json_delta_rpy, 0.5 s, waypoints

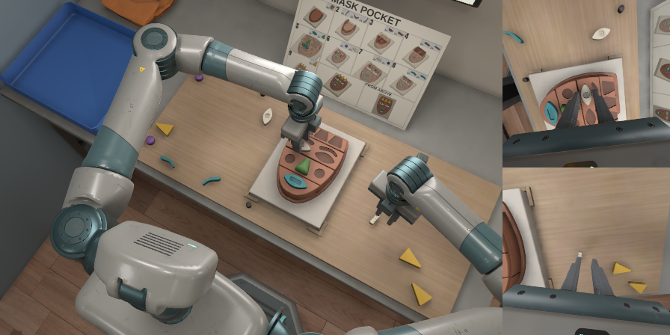R 507 -248 84, 0 0 -100, -25 -97 0, 25. L 574 36 116, 0 0 -100, 100 -3 0, 32. Base. Camera 66 -211 1264, 30 26 -92, 51 -86 -8

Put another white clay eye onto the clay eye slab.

{"left": {"position": {"x": 37.3, "y": 79.4, "z": 18.8}, "rotation": {"roll": 0.0, "pitch": 0.1, "yaw": -39.8}, "grip": 0.27}}
